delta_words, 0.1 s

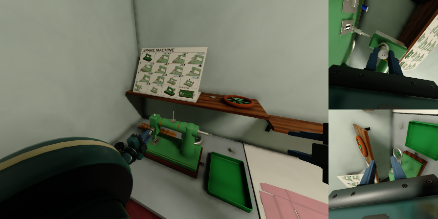R 334 204 205, 16 50 85, -8 86 -50, 37. L -86 388 456, 42 1 91, -19 -98 10, 24. Base. Head 44 27. Camera 1359, 0 46 89, 100 0 0

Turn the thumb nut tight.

R left 1 L left 1 tipaway 7 cw 1 tipleft 16 close 7 B500500500 E500500
